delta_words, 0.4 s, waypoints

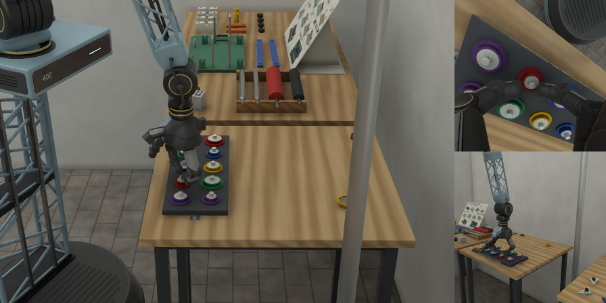R -117 889 1468, -2 100 5, -49 -6 87, 18, tips 0 -22 158, 30 118 162, 0 19 160, -30 119 162. Camera 934, 0 49 87, 100 0 0

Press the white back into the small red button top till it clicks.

R right 9 down 4 near 13 open 1t500500500i500506496m500500500r500505495
